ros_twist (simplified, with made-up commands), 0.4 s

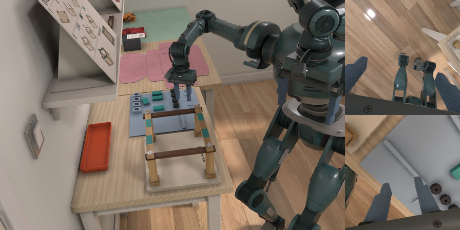R 288 -405 116, 0 1 -100, 45 -90 -1, 38. L 450 214 398, 0 0 -100, 0 -100 0, 110. Base. Camera 1086 547 840, -51 -66 -55, -76 65 -8

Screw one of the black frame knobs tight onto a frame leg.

right_twist: {linear: {x: -0.057, y: -0.158, z: -0.081}, angular: {x: 0.00, y: 0.00, z: 1.31}}
right_gripper: {position: 0.038}
left_twist: {linear: {x: 0.000, y: 0.000, z: 0.000}, angular: {x: 0.00, y: 0.00, z: 0.00}}
left_gripper: {position: 0.110}
cmd_vel: {linear: {x: 0.000, y: 0.000}, angular: {z: 0.000}}
